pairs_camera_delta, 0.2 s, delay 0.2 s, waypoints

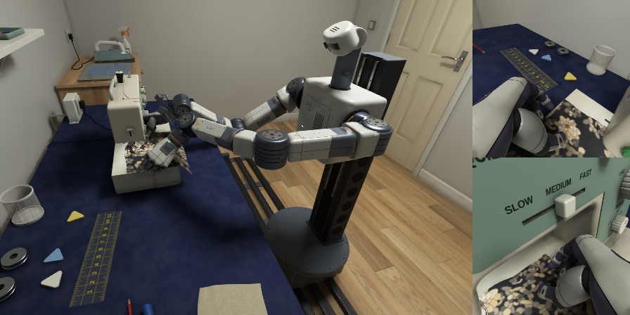R -406 -92 1092, -49 87 -6, -76 -39 52, 14, tips 16 28 124, 15 70 125, 6 44 72, -9 40 64, -21 39 58. L -331 28 912, -71 50 49, 20 -52 83, 24, tips 15 -19 124, 16 -74 125, 6 -43 74, -10 -40 66, -21 -39 59. Base. Camera 638, 5 -84 -54

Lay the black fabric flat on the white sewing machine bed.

R: position x=-12 y=+6 z=-3 rotation rx=-0.3 ry=+0.1 rz=+0.0 grip=+1 thumb thumb_x=-1 thumb_y=+0 thumb_z=+0 index index_x=+0 index_y=+0 index_z=-1 middle middle_x=+0 middle_y=+0 middle_z=-1 ring ring_x=+0 ring_y=+0 ring_z=-1 little little_x=-1 little_y=+0 little_z=-1 | L: position x=-12 y=+4 z=-1 rotation rx=+0.3 ry=-1.0 rz=+0.6 grip=-1 thumb thumb_x=-3 thumb_y=-1 thumb_z=+0 index index_x=+0 index_y=+0 index_z=+0 middle middle_x=+0 middle_y=+0 middle_z=+0 ring ring_x=+0 ring_y=+0 ring_z=+0 little little_x=+0 little_y=+0 little_z=+0 | base forward=+0 left=+1 turn_left=+0.0
